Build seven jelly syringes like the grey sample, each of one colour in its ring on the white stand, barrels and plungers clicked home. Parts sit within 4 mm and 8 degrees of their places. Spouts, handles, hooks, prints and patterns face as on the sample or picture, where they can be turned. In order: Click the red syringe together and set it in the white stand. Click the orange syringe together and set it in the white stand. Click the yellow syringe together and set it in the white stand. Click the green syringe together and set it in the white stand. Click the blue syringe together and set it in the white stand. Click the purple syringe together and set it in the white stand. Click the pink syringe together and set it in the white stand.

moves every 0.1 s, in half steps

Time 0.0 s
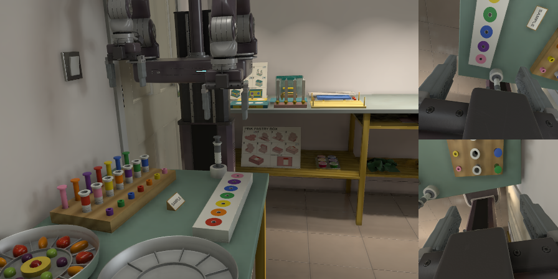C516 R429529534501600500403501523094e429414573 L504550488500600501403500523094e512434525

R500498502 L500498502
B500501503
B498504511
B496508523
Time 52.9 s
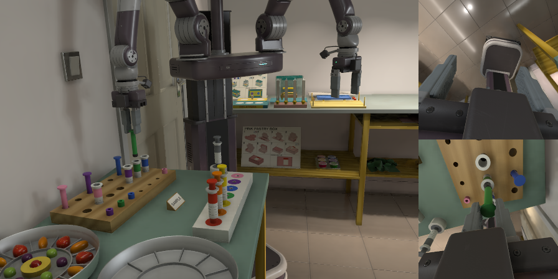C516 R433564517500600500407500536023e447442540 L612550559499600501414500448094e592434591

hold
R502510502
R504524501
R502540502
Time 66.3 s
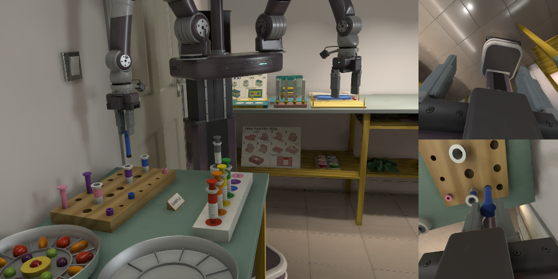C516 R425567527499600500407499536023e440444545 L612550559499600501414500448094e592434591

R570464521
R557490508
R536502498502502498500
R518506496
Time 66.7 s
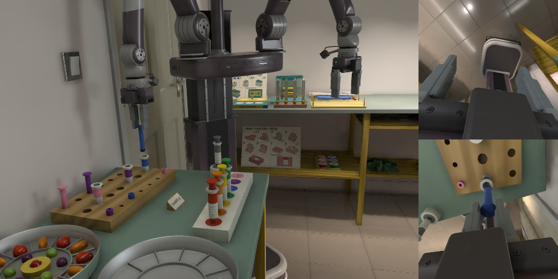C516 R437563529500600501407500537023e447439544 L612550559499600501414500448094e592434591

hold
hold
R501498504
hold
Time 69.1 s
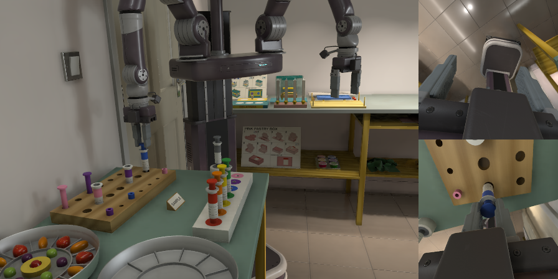C516 R437577528500600500407500537023e443452538 L612550559500600501414500448094e591434592

R524458458
R521474426
R513480401500498500500
R504486387
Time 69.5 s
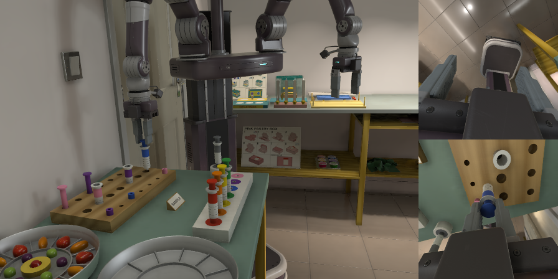C516 R442571512500600501407499536023e451448534 L612550559499600501414500448094e592434591

R496488386498500500500
R490488390
R485490393
R482494400
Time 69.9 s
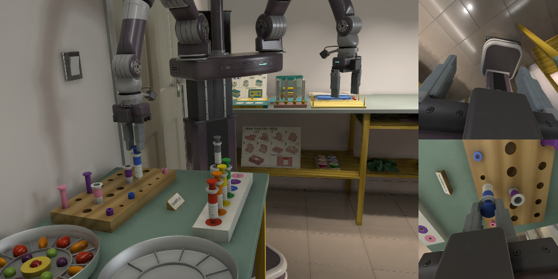C516 R440570491500600501407500536023e454454526 L612550559499600501414500448094e592434592

R483498414
R486502437497500503500
R490504463
R495502485
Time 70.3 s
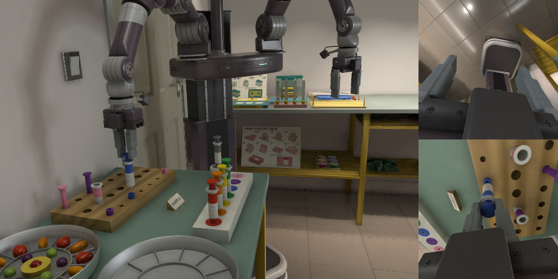C516 R437570476499600500407499536023e454461521 L612550559499600501414500448094e592434592

hold
hold
hold
R500510502
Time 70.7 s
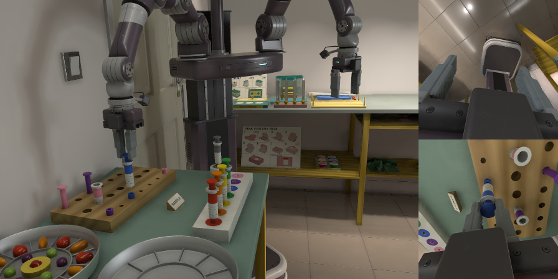C516 R437571476499600500407499536023e454462521 L612550559499600501414500448094e592434592

R500522500
R500526502
R500522502
R503522503
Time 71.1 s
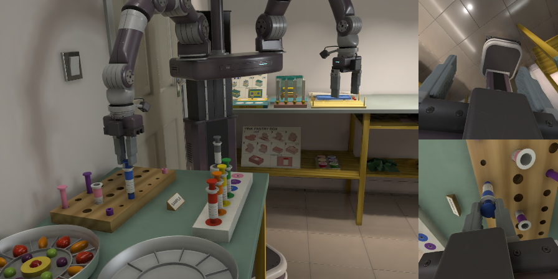C516 R437575476499600500407499536023e453465519 L612550559499600501414500448094e592434591

R503528505
R504538507
R504542507502500498500
R504542509
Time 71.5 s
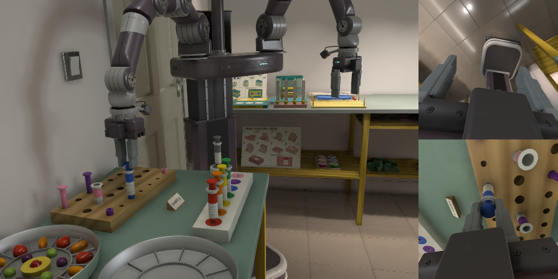C516 R438577476498600498407499536023e453468519 L612550560499600500414499448094e592434591

hold
R502534510
hold
R502530508
R501510506
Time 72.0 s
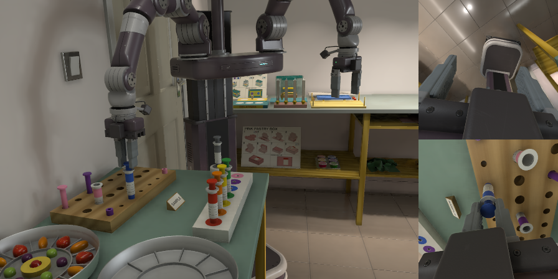C516 R438577476498600498407499536023e453468519 L612550560499600500414500448094e592434591

R499486504
R498462502
R502440502
R524446509500498500500
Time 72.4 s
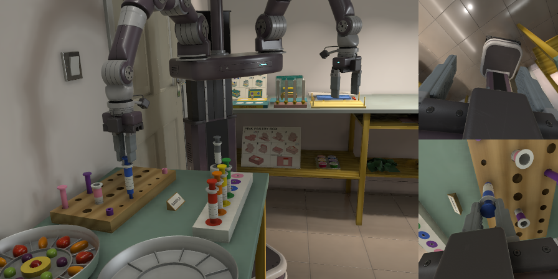C516 R437571475500600500407500536023e454462521 L612550559500600501414500448094e591434591

R552462513
R577480514500496500500
R595488512
R603492514502496498500
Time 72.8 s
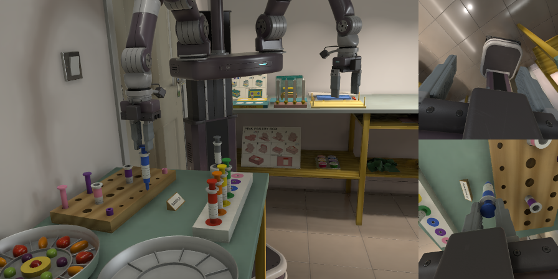C516 R452565478499600499406499534023e462454521 L612550559499600501414500448094e592434592

R603492514500496498500
R604494518500496498500
R604494518500496498500
R604496516500496498500
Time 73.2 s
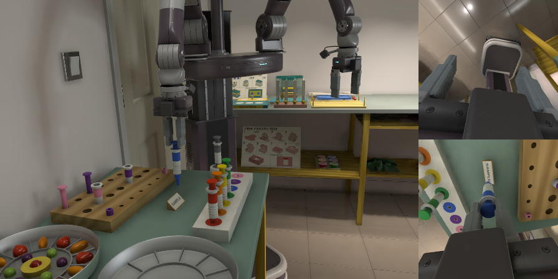C516 R473564481499600499405500532023e475450522 L612550559499600501414500448094e591434592

R603498514500496498500
R603498514500496498500
R602500517502496498500
R593502514502496498500
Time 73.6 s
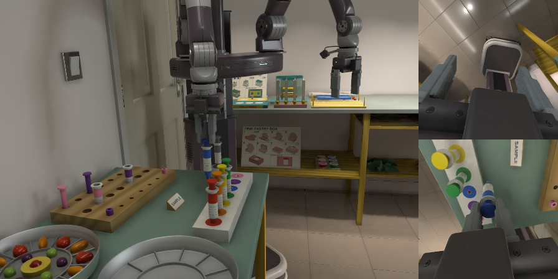C516 R494564484500600500404500529023e488449523 L612550559499600501414500448094e591434591

R583506513500496498500
R559508510
R536508506
R517504504
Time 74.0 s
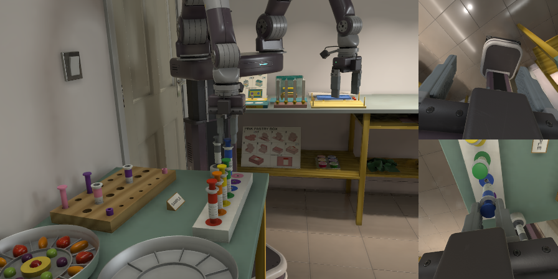C516 R507566486500600500404500527023e496451524 L612550559499600501414500448094e591434592

hold
hold
hold
hold
R498512500
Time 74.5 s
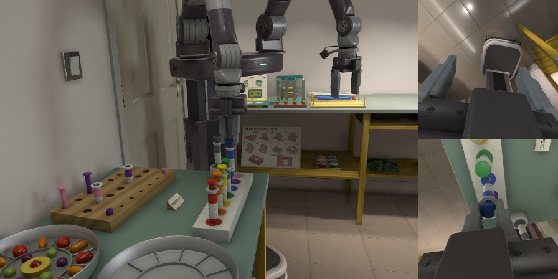C516 R508566486500600500404501527023e497451524 L612550559499600501414500448094e592434592

R498526498
R498536500
R498538502
R498532502
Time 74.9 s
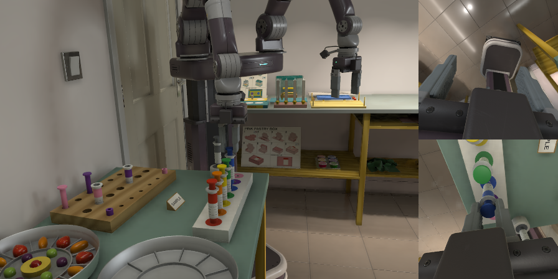C516 R508573486500600500404500527023e497457521 L612550559499600501414500448094e592434592

R498522502
hold
hold
R500498502
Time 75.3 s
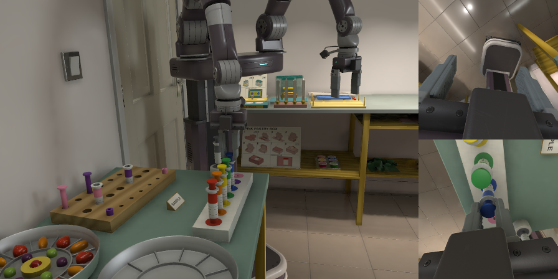C516 R508576486500600500404500527023e497459521 L612550559499600501414500448094e591434592

hold
R500498502500500500512
hold
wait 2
R498496502
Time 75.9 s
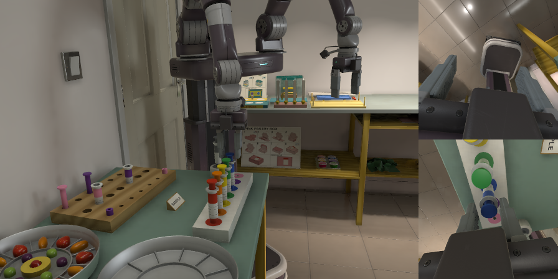C516 R508576486500600500404500527035e497459521 L612550559499600501414500448094e591434592

R498484502
R495472503
R469470507
R437478512
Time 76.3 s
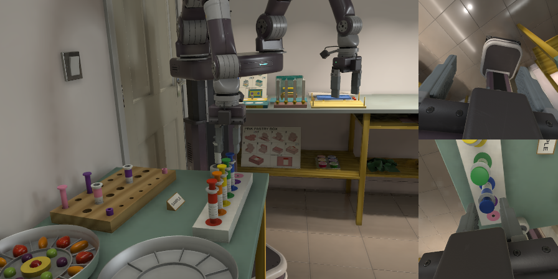C516 R505572486500600500404500527035e496455522 L612550559499600501414500448094e591434592

R408488512498504500500
R392498513498506500500
R386504511498508502500
R385506507498510502500
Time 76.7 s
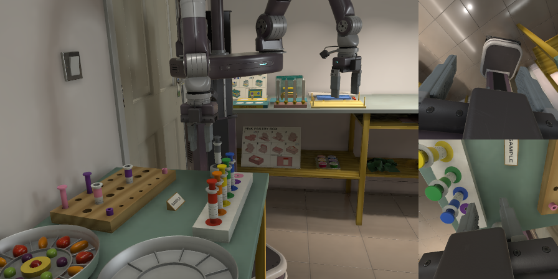C516 R485571488500600498405501531035e482453522 L612550559499600501414500448094e592434592

R383508507497512503500
R385510507497512503500
R384512505497512503500
R382512501495514505500
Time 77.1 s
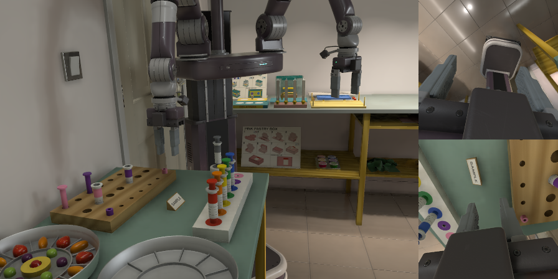C516 R461574488500600496408501538035e466455523 L612550559499600501414500448094e592434592

R384514501495514505500
R384514501495514505500
R384514501495514505500
R382514501493514506500
